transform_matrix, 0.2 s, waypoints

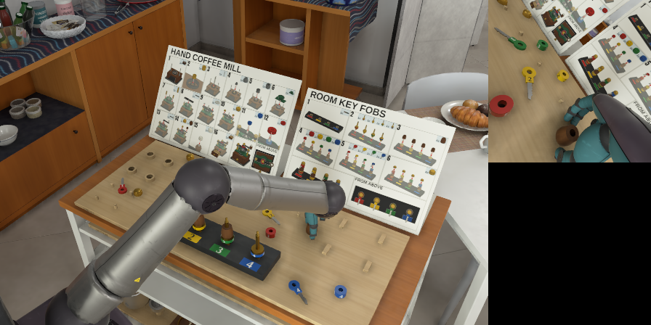R 675 -95 848, 0 0 -100, 75 66 0, 42, tips 15 18 124, 24 75 125, 7 75 125, -10 41 66, -22 39 59. Base. Camera -104 -610 1783, 56 55 -61, 69 -72 -1
matrix: -0.658 0.753 -0.001 0.675 0.753 0.658 -0.001 -0.095 0.000 -0.001 -1.000 0.848; gripper: 0.042; thumb: 0.015 0.018 0.124; index: 0.024 0.075 0.125; middle: 0.007 0.075 0.125; ring: -0.010 0.041 0.066; little: -0.022 0.039 0.059
base: 0.000 0.000 0.000

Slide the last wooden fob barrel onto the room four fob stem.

matrix: -0.658 0.753 -0.001 0.675 0.753 0.658 -0.001 -0.095 0.000 -0.002 -1.000 0.848; gripper: 0.033; thumb: 0.015 0.023 0.124; index: 0.024 0.071 0.125; middle: 0.007 0.070 0.125; little: -0.021 0.039 0.059
